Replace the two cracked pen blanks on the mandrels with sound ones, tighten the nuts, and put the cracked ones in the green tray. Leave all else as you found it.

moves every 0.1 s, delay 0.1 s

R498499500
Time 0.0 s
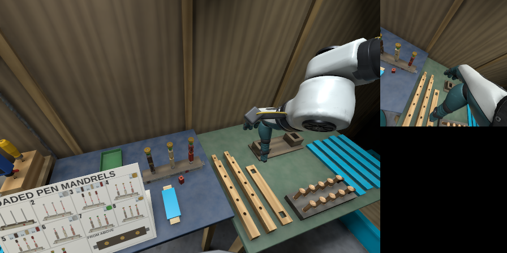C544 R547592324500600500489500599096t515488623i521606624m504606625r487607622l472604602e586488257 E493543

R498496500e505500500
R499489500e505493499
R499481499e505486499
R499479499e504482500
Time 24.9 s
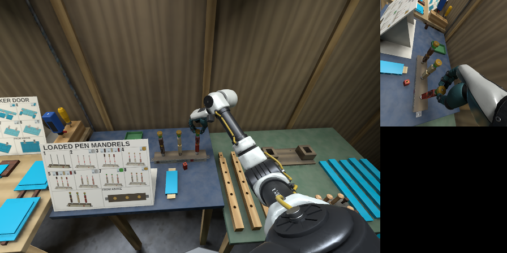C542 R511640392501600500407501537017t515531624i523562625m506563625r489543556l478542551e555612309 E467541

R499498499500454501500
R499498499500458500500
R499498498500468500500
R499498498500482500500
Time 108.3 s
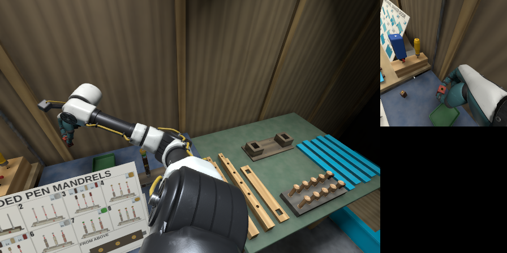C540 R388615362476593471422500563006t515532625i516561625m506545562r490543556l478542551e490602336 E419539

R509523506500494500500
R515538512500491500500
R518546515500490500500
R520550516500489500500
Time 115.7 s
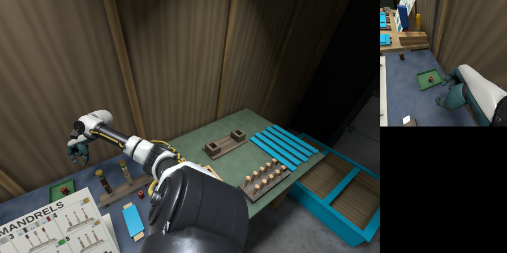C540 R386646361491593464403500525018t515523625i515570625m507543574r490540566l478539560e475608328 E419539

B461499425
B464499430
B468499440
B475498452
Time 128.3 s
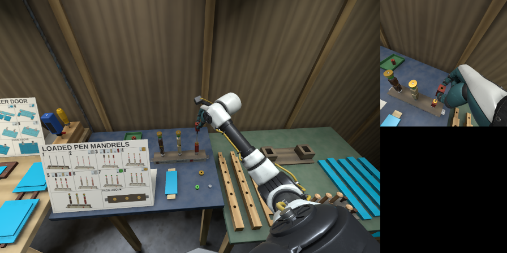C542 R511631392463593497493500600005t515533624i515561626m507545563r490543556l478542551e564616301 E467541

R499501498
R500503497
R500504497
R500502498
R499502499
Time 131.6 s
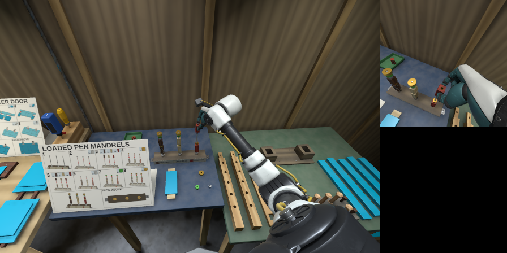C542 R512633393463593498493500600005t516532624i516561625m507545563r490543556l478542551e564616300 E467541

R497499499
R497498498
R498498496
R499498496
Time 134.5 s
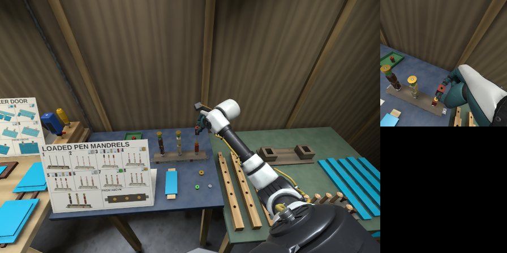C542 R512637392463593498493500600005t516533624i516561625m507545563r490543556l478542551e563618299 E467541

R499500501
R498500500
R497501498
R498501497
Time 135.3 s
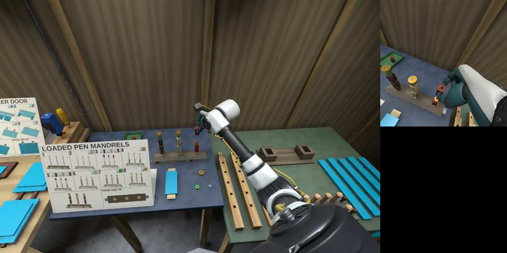C542 R511637392463593498493499600005t516533624i516562625m507545563r490543556l478542551e564618298 E467541

R502501499
R501501500
R500501501
R498501501
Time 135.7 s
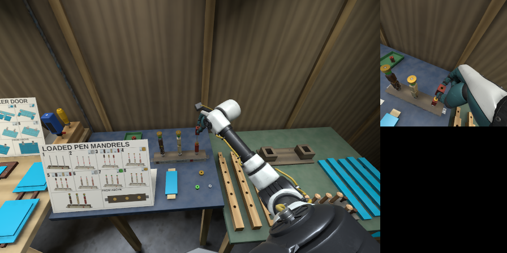C542 R512637392463593498493499600005t516533624i516562625m507545563r490543556l478542551e564618299 E467541

hold
R498501498
hold
R499501498
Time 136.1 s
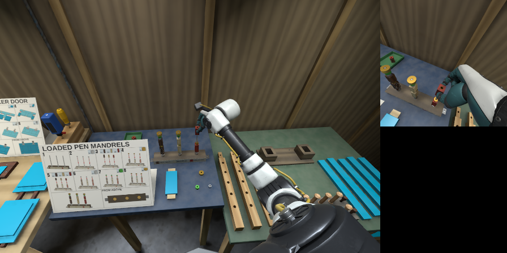C542 R512637393463593498493500600005t517533624i516562625m507545563r490543556l478542551e563618299 E467541

hold
hold
R498501498t500514496i503483494
R497501498
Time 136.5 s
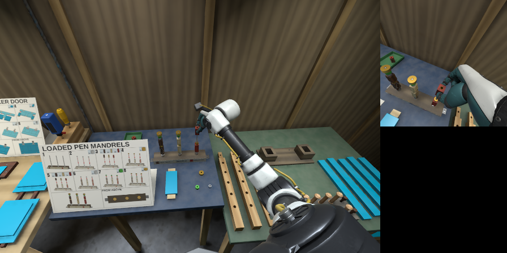C542 R512637392463593498493500600005t516533624i516561625m507545563r490543556l478542551e563618299 E467541

R498501497
R499501497
R501499497
R502499497
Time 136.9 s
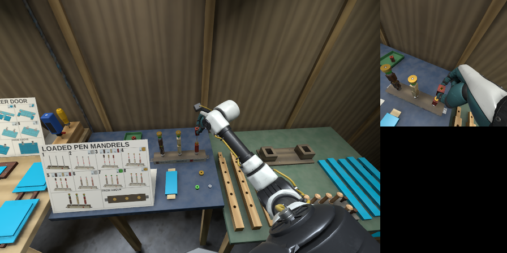C542 R511638392463593498493500600005t514533624i517562625m507545563r490543556l478542551e564619298 E467541

R502499498
R502499500t503514496i501483494
R501498501
R499498501
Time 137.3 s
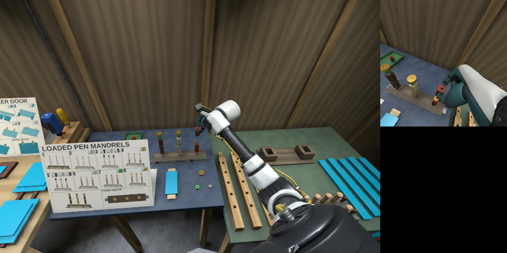C542 R512638392463593497493500600005t515533624i516561625m507545563r490543556l478542551e564618298 E467541

R498498501t502516495i502485495
R497498500
R497498498
R497498497
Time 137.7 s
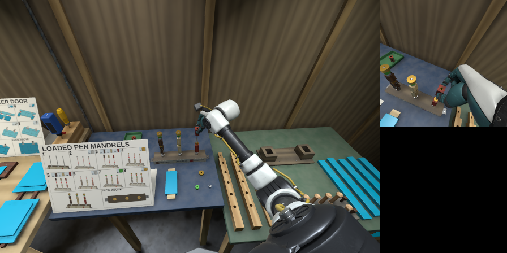C542 R511638393463593497493500600006t516532625i515561625m507545563r490543556l478542551e563618299 E467541

R499498497
R501498498
hold
hold
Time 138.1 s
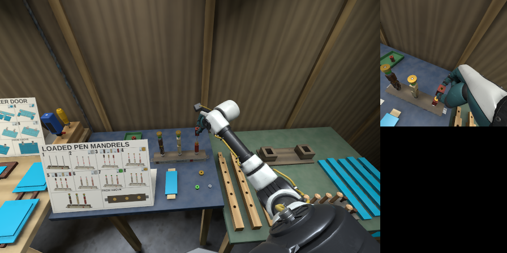C542 R512638392463593497493500600005t515533624i515561625m507545563r490543556l478542551e563619298 E467541

hold
R499508498
R499519498
R499527498
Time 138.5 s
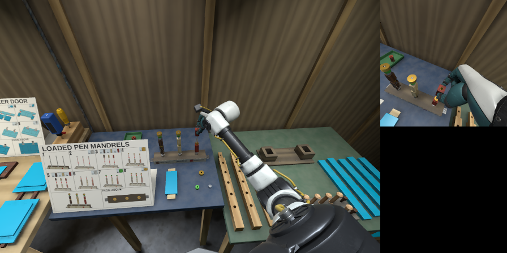C542 R511640392463593498493500600005t515533624i515561625m507545563r490543556l478542551e563619298 E467541

R499528499
R500522499
R499514498
R500506498
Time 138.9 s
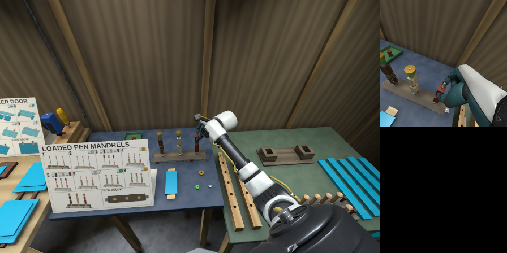C542 R512651392463593497493500600005t515533624i515561625m507545563r490543556l478542551e561622295 E467541

hold
hold
hold
Rt502511497i502487496
Rt501504499i501496499
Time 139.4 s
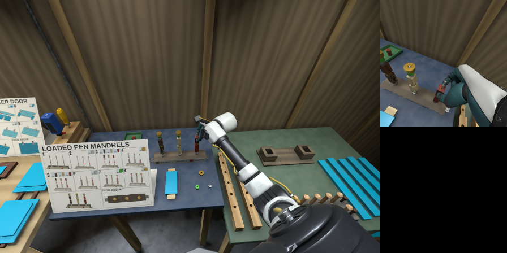C542 R512652392463593497493500600005t516533624i515562626m507545563r490543556l478542551e560622294 E467541

Rt500499500i500501500
Rt500497500i500503500
R499498499t500495500i500504500
Rt500492500i500507500m500499505r500498504l501498502
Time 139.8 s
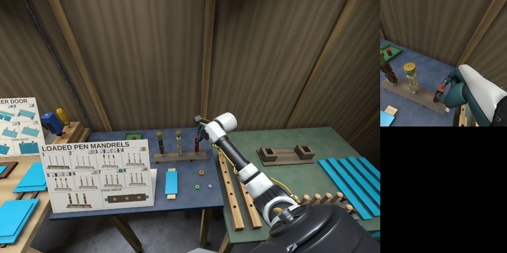C542 R512652392463593497493500600008t516531625i515564626m507545563r490543556l478542551e560623294 E467541

Ri500505500m500499506r500499504l501497503
Rm499500506r500498507l500498505
Rm499500506r500500504
Rm500500502r500500503l501500502
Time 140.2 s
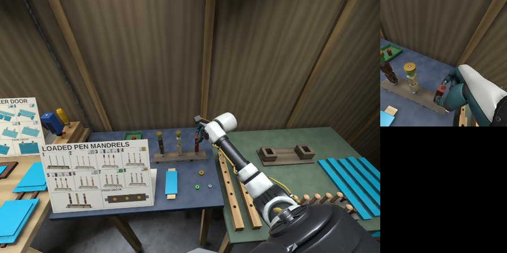C542 R512652392463593497493500600018t516524625i515570626m507544568r490541560l478539555e560623294 E467541

R499496499i500499500m500500502r500500502l501500502
R499486499m500500502r500500502
R500475499r500500502l500500502
R500464499t499500500m500500502
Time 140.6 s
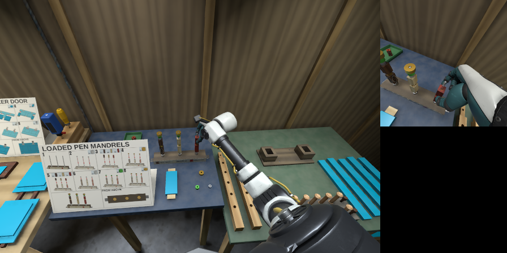C542 R511651392463593497493500600018t516523624i515570626m506544572r490541564l479539558e560622295 E467541

R500461497r500499501l500500501
R503471487
R508489474
R511512464
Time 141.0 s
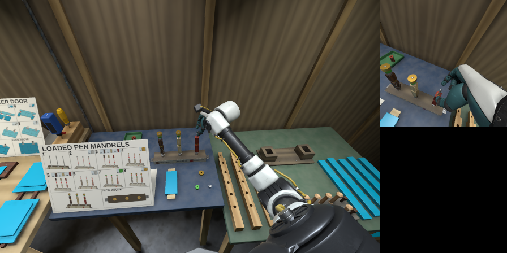C542 R512638391463593498493500600018t515523624i515570626m506544574r490540566l478539559e565618297 E467541

R512528461
R512539460
R512540461
R512539462
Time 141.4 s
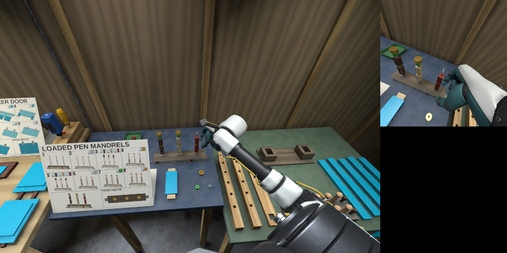C542 R517649375463593498493500600018t515523624i515570626m506544574r490540566l478539559e582617282 E467541

R512540462
R511540462
R511540463
R511542465
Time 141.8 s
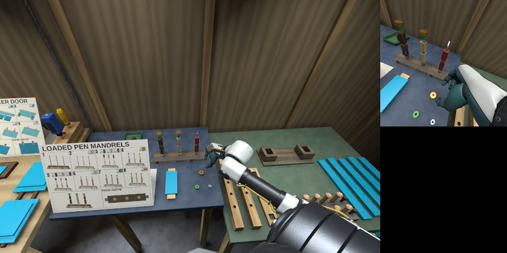C542 R521663361463593498493500600018t515523624i515570626m506544574r490540566l478539559e587618271 E467541

R510542469
R506538477
R502528487
R500516495
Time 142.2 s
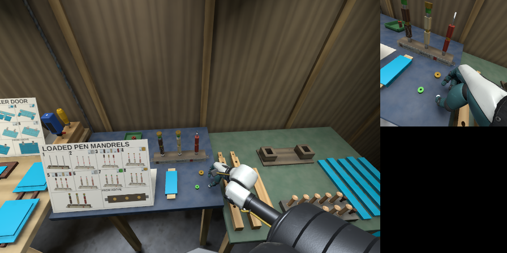C542 R525679349463593498493500600018t515523624i515570626m506544574r490540566l478539559e586621258 E467541

hold
hold
hold
R499499500
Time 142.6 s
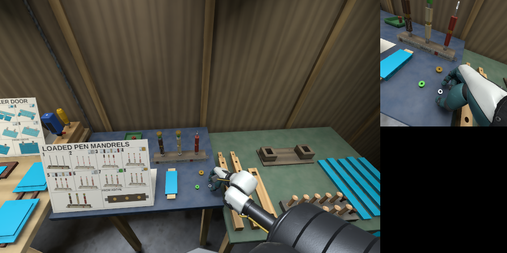C542 R526684348463593498493500600018t515523624i515570626m506544574r490540566l478539559e584623256 E467541

hold
R499500501
hold
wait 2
R499503501
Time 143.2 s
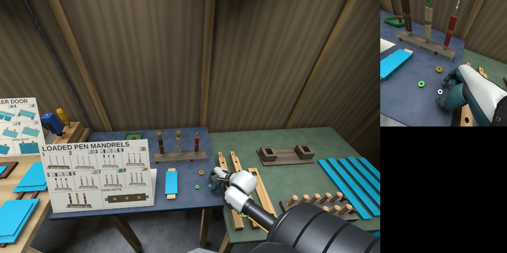C542 R526684348463593497493500600018t515523624i515570626m506544574r490540566l478539559e584623256 E467541

R498506501
R498509501500501500500
R498509501
hold
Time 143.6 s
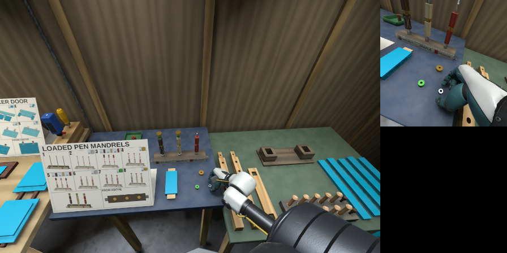C542 R526687349463593498494500600018t515523624i515570626m506544574r490540566l478539559e582625256 E467541

hold
hold
Rt500505500i500494500
hold
Rt500506500i500493500
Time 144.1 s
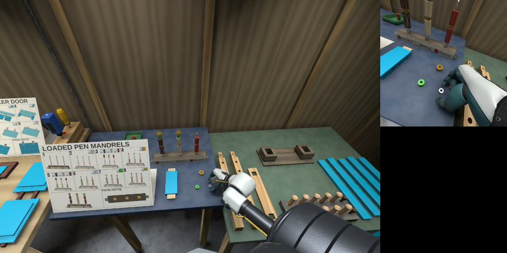C542 R526688349463593498494500600014t515526625i516566626m506544574r490540566l478539559e581625256 E467541

Rt500506500i500493500
Ri500493500
Rt499506500i500493500
Rt499506499i501493499
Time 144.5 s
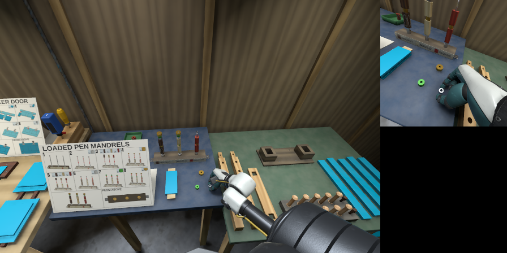C542 R526688349463593498494500600006t516530625i516559626m506544574r490540566l478539559e581625256 E467541

Rt499507499i501493499
Rt499504499i501496499
Rt499506498i501494498m500500498r500500498l501501499
Rm500500497r500500497l501501498
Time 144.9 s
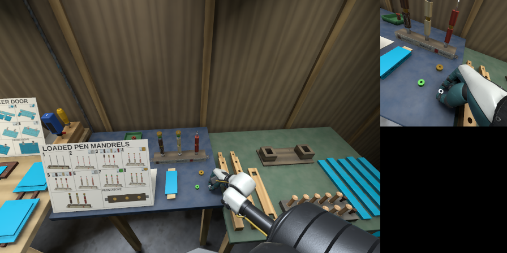C542 R526688349463593498494500600003t516531625i516555626m506544573r490540565l478539559e581625256 E467541

Rm500500497r500500497l501500497
R499500500m500500497r500500497l500500498
hold
hold
R499491500
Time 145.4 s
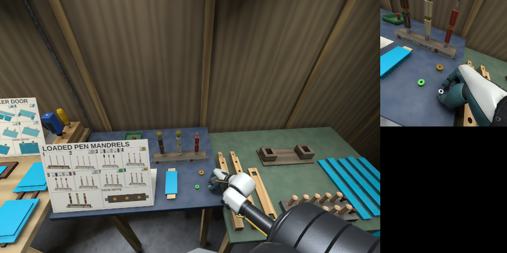C542 R526688349463593498494500600003t516532625i516555626m506544569r490540562l479540556e581625256 E467541

R499480502m500500499r500501499l500501499
R496467508
R493460515
R490456524t502506499
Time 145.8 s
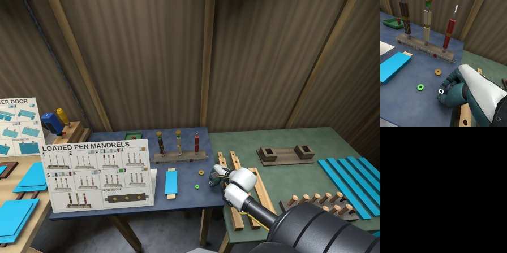C542 R525679351463593498494500600003t515532625i516555626m506544569r490541561l478540555e585623257 E467541

R488455530
R487457533
R487458534
R488459534
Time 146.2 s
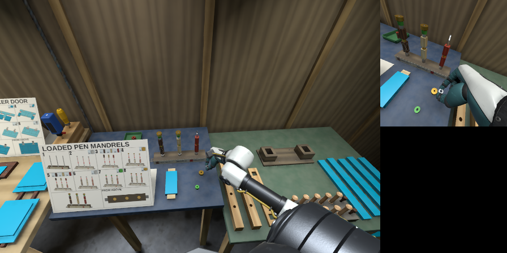C542 R521663362463593498494500600002t516532625i516555626m506544568r490541561l478540555e587618270 E467541

R488458534
R487459534
R487458534
R487459534
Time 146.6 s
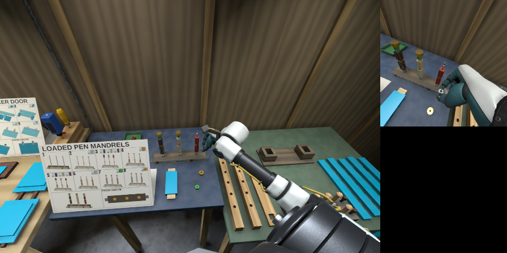C542 R517647376463593498494500600002t516532625i516555626m506544568r490541561l478540555e582617284 E467541

R487460534
R487471533
R488482529
R493498518
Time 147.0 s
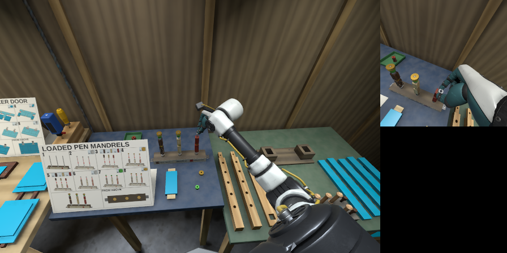C542 R512633391463593497494500600002t516532625i516555626m506544568r490541561l478540555e565617299 E467541

R497507506
R500508499
R500502498501500500500
hold
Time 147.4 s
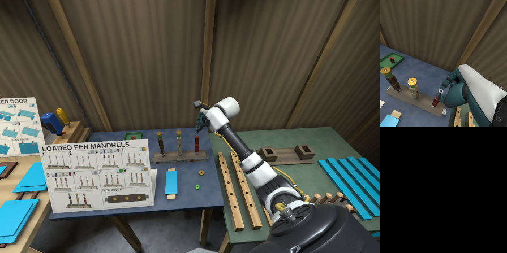C542 R511636393463593498494500600002t516532625i516555626m506544568r490541561l478540555e563618300 E467541

hold
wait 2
R500498498
hold
hold
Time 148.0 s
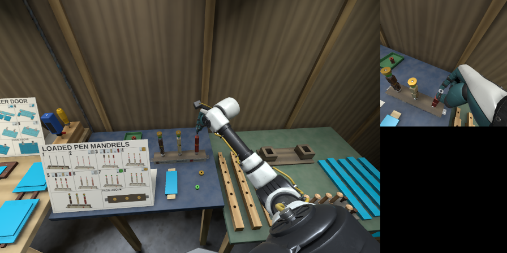C542 R511636393463593498494500600002t516532625i516555626m506544568r490541561l478541555e563618299 E467541

R499498498
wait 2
R500498500
R500499502
R500500502
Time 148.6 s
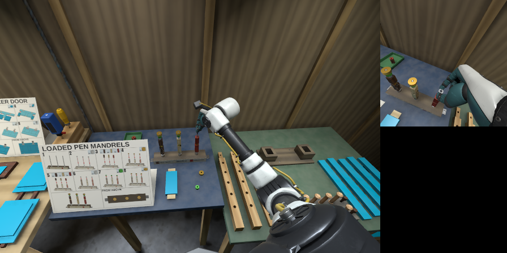C542 R511636393463593498494500600002t516532625i516555626m506544568r490541561l478540555e563618300 E467541

R499503500
R499503499
R499503498
R499502498
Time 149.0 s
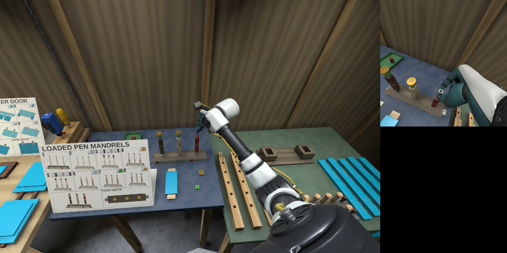C542 R511637393463593498494500600002t516532625i516555626m506544568r490541561l478540555e562618299 E467541

hold
R500500499
hold
hold
